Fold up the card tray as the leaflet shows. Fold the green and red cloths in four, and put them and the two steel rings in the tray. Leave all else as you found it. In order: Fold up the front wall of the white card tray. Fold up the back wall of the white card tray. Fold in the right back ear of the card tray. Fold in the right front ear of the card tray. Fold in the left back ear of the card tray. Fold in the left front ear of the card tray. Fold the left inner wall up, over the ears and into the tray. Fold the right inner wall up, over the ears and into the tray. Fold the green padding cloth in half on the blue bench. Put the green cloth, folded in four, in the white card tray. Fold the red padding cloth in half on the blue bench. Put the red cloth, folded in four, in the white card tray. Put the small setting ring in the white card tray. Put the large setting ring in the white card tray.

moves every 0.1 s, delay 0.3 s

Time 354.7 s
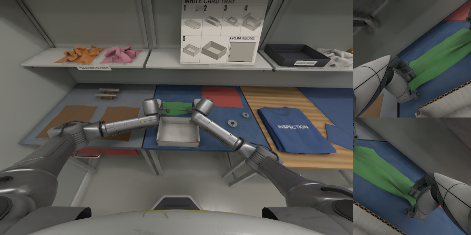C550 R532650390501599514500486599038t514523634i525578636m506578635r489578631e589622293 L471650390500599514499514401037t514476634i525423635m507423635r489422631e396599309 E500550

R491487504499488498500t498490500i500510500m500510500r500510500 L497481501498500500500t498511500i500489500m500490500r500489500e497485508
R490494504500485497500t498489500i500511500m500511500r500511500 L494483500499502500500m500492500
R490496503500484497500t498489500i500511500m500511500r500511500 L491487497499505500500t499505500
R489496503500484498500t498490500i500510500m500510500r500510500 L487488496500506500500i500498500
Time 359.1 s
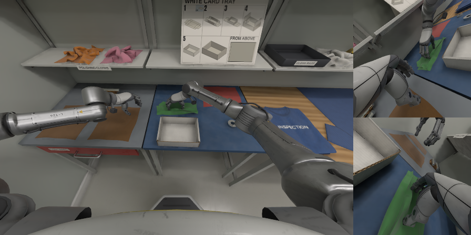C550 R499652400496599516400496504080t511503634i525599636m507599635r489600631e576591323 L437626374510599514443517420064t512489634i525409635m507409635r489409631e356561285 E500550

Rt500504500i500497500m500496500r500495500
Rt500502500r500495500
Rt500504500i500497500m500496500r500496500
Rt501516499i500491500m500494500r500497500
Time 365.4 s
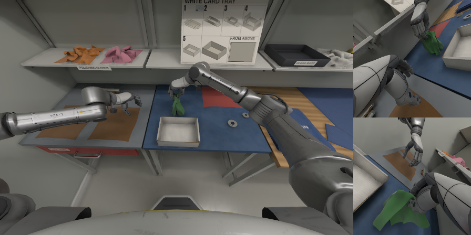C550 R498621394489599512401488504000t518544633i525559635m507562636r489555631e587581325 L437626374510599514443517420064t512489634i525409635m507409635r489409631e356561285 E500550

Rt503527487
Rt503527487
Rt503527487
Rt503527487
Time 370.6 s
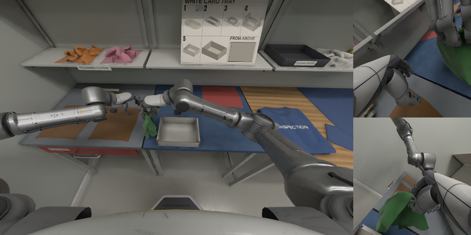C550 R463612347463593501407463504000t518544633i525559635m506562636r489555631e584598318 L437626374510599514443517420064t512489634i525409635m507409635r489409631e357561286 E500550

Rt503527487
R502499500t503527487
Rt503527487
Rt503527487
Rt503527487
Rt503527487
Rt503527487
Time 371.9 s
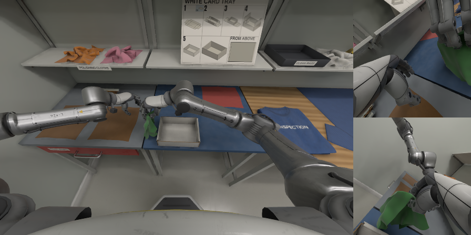C550 R464615347463593501407463504000t518544633i525559635m506562636r489555631e585598317 L437626374510599514443517420064t512489634i525409635m507409635r489409631e357561286 E500550

R517509499t503527487
R518508499t503527487
R518507499t503527487
R518506498t503527487
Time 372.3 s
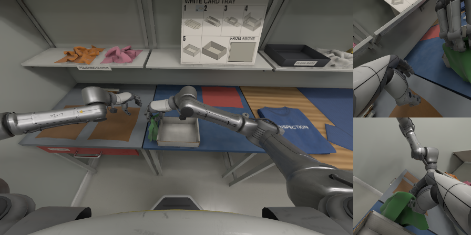C550 R469621347463593501407463505000t518544633i525559635m506562636r489555631e589601313 L437626374510599514443517420064t512489634i525409635m507409635r489409631e357561286 E500550

R518507498t503527487
R518508499t503527487
R518509499500500499500t503527487
R517509499t503527487
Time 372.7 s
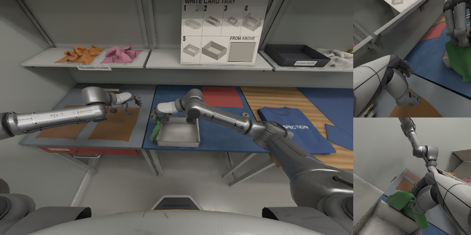C550 R476624347463593501407463504000t518544633i525559635m506562636r489555631e595602310 L437626374510599514443517420064t512489634i525409635m507409635r489409631e356561286 E500550

R517509499500500498500t503527487
R517508499t503527487
R517509498500500498500t503527487
R517509499500500498500t503527487
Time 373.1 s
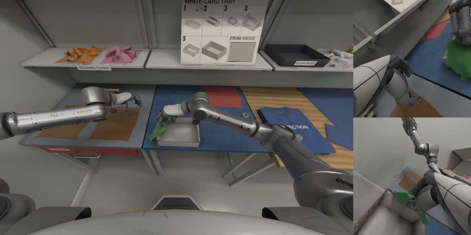C550 R484628347464593501407464505000t518544633i525559635m506562636r489555631e601602307 L437626374510599514443517420064t512489634i525409635m507409635r489409631e356561286 E500550

R517509499500500497500t503527487
R517509499500500496500t503527487
R516510499500499496500t503527487
R516510499499500496500t503527487
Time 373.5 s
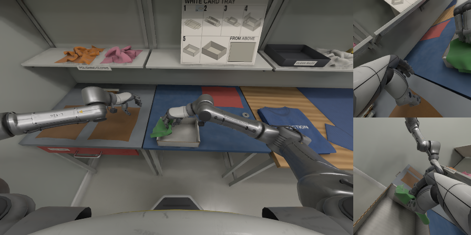C550 R490632347467594501406467505000t518544633i525559635m506561636r489555631e606601304 L437626374510599514443517420064t512489634i525409635m507409635r489409631e356561286 E500550

R516510499499500496500t503527487
R515509498500500495500t503527487
R516509499500500495500t503527487
R516510499500500494500t503527487
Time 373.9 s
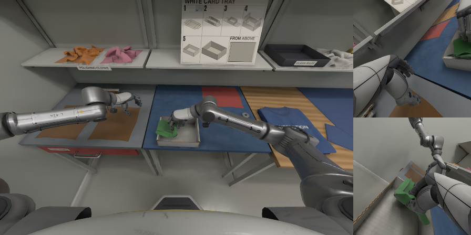C550 R498637347473596501404473505000t518544633i525559635m506561636r489555631e610600302 L437626374510599514443517420064t512489634i525409635m507409635r489409631e356561286 E500550

R515511499500500494500t503527487
R514511499500500494500t503527487
R514511499500500494500t503527487
R514511499500500493500t503527487
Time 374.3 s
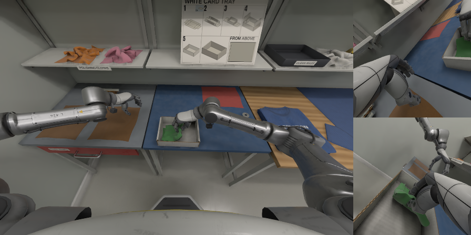C550 R504642347480598500402480505000t518544633i525559635m506561636r489555631e613598301 L437626374510599514443517420064t512489634i525409635m507409635r489409631e356561286 E500550

R512511499500500493500t503527487
R507506499t503527487
Rt503527487
Rt503527487
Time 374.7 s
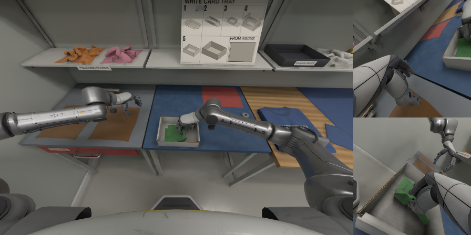C550 R511647347490599500401490505000t518544633i525559635m506561636r489555631e614597300 L437626374510599514443517420064t512489634i525409635m507409635r489409631e356561286 E500550

Rt503527487
Rt503527487
Rt503527487
R500500499t503527487
Rt503527487
Rt503527487
Rt503527487
Rt503527487
Rt503527487
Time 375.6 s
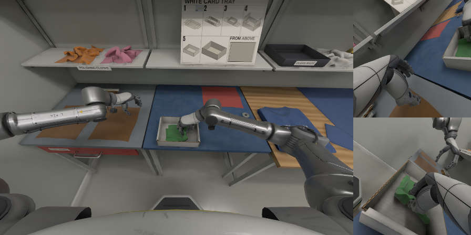C550 R512648347492600500400492505000t518544633i525559635m506561636r489555631e614597300 L437626374510599514443517420064t512489634i525409635m507409635r489409631e356561286 E500550

R501499499500500499500t502523490i497487495m500491496r500502500
R503499499500500498500t499505497i498500498m500502498r500509500
R503499499500500497500t497487501i499513500m500512499r500520500
R504499499500500496500t497481501i500517500m500512499r500516500
R504498499500500496500t496478502i501517501m500513501
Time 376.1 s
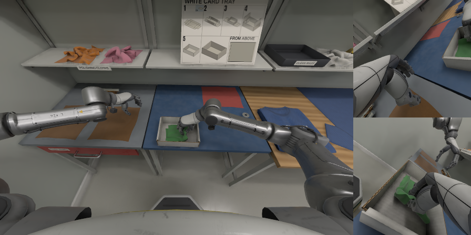C550 R512648347492600500400492505000t518544633i525559635m506561636r489555631e614597301 L437626374510599514443517420064t512489634i525409635m507409635r489409631e356561286 E500550

R504499498500500496500t498489501i500508501m500506501r500506500
R504499498500500496500
R504499499500500496500t500501500i500499500
R504498500500500497500
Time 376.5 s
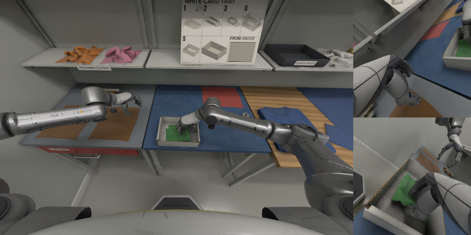C550 R514648347498600500400498505034t514525634i525577635m506575635r489573631e614595302 L437626374510599514443517420064t512489634i525409635m507409635r489409631e356561286 E500550

R503498499500500497500
R504499499500500496500
R504499499500500496500
R504499499500500496500
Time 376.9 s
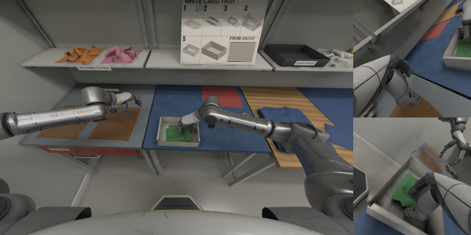C550 R515648347503600500400503505035t514525634i525576635m506577636r489577631e614594303 L437626374510599514443517420064t512489634i525409635m507409635r489409631e356561286 E500550

R504499499500500496500
hold
hold
R501497499t500499500i500501500r500501500
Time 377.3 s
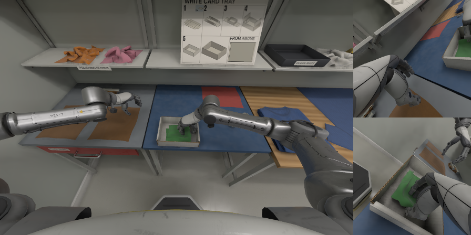C550 R517648346509600500401509505035t514525634i525576635m506577636r489577631e613593304 L437626374510599514443517420064t512489634i525409635m507409635r489409631e356561286 E500550

R500485499t499496500i500504500m500504500r500504500
R498472499500500502500t499493500i500507500m500508500r500507500
R498465499t498490500i500510500m500510500r500510500
R499465500500500502500t498489500i500511500m500511500r500511500
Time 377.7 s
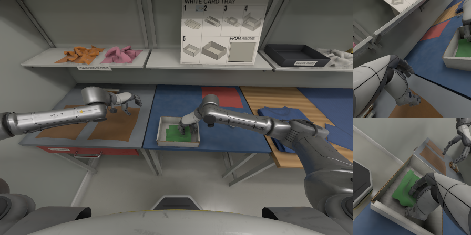C550 R517647346511599499401511505036t514525634i525577635m506577636r489578631e613592305 L437626374510599514443517420064t512489634i525409635m507409635r489409631e356561286 E500550

R501473503500505502500
R504482507500510502500
R506488508500512502500
R507490508500513502500
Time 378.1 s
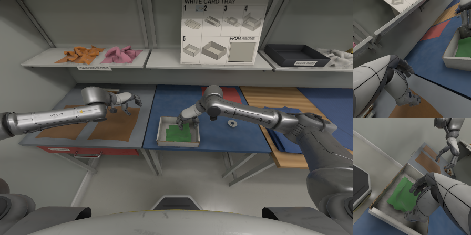C550 R516635346508600500400508505056t513515634i525587635m506587636r489588632e615586307 L437626374510599514443517420064t512489634i525409635m507409635r489409631e356561286 E500550

R507490509501513502500
R507490509501513502500
R507490508501513502500
R507491508501513502500
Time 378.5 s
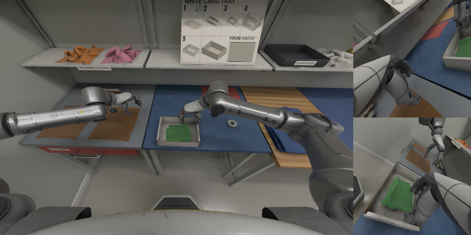C550 R518628351505600499403505524064t512511634i525591635m506591636r489592632e617585306 L437626374510599514443517420064t512489634i525409635m507409635r489409631e356561286 E500550

R507491509501513502500
R506490508501512502500
R504494504501507501500
R502498501
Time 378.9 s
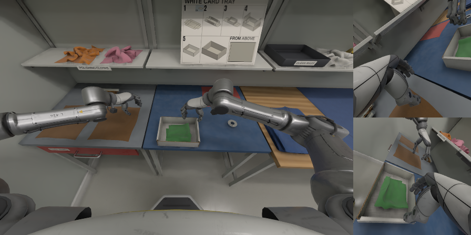C550 R521624355502600499409502542064t512511634i525591635m506591636r489592632e619585303 L437626374510599514443517420064t512489634i525409635m507409635r489409631e356561286 E500550

hold
R500499499500500500500
hold
hold
B500494500
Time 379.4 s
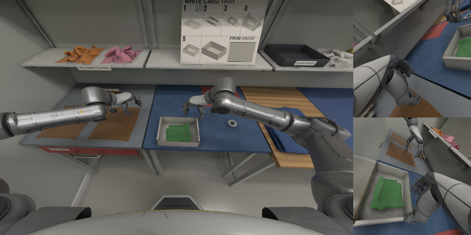C550 R522622357500600500414500550064t512511634i525591635m506591636r489592632e620586302 L437626374510599514443517420064t512489634i525409635m507409635r489409631e356561286 E500550

B500483500
B500471500
B500461500
B500451500
B500443500
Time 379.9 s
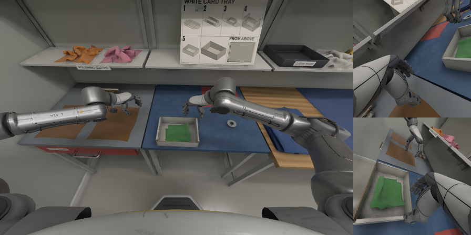C550 R523622357501600500414501550064t512511634i525591635m506591636r489592632e622586302 L438627374510598514443517420064t512489634i525409635m507409635r489409631e358561286 E500550

B500438500
B500434500
B500433500
B500435499
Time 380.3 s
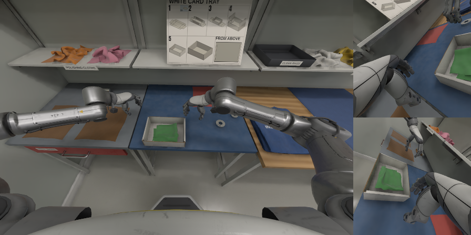C550 R523622357500600500414500550064t512511634i525591635m506591636r489592632e621586302 L437626374510599514443517420064t512489634i525409635m507409635r489409631e357561286 E500550

B500439499
B500445500
B500453500
B500462500
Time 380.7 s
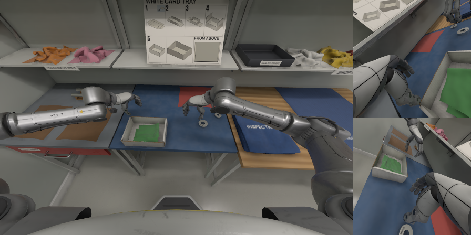C550 R522622357500600500414500550064t512511634i525591635m506591636r489592632e620586303 L437626374510599514443517420064t512489634i525409635m507409635r489409631e356561286 E500550

B500473500
B500486500
hold
hold
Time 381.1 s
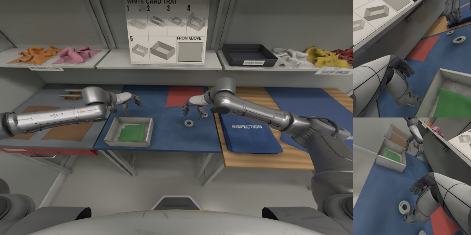C550 R522622357500600500414500550064t512511634i525591635m506591636r489592632e621586303 L436626374510599514443517420064t512489634i525409635m507409635r489409631e357561286 E500550

hold
hold
hold
hold
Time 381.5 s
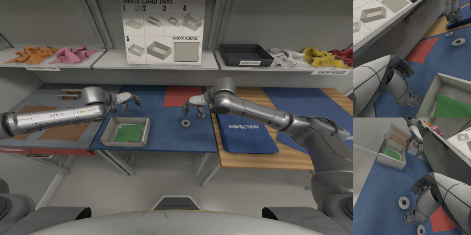C550 R522622357500600500413500550064t512511634i525591635m506591636r489592632e620586303 L437626374510599514443517420064t512489634i525409635m507409635r489409631e356561286 E500550

hold
hold
R504502508501505501500t500503500i500499500m500499500r500498500 L509500506500497500500t500497500i500501500m500501500r500502500
R507504517502510501500t500507499i500496500m500498499 L518501514501493500500t500493500i500504500m500502500
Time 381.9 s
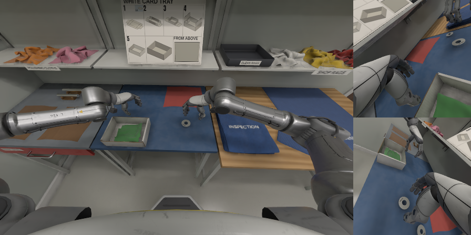C550 R522622357500600500414500550064t512511634i525591635m506591636r489592632e620586303 L437626374510599514443517420064t512489634i525409635m507409635r489409631e356561286 E500550

R509506521502513502500t500502500i500499500m500499500 L523502518501492500500t500498500i500501500m500501500
R509505521502513502500i500499500m500499500 L522502517501491500500i500501500m500501500
R509505520503513501500 L522501516501491500500
R508505520503513501500 L521502516501492500500
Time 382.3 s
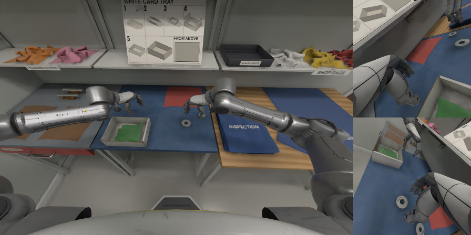C550 R524623361500600501417499556060t512513634i525590635m506590635r489590632e620587302 L441627377509598515447517417061t512487634i525410635m507410635r489410631e359565289 E500550

R508506520503512502500 L521501517501492500500
R508506520503512502500 L522501517501492500500
R508505520503513501500 L522502517501492500500
R508505520502513501500 L521503517501492500500
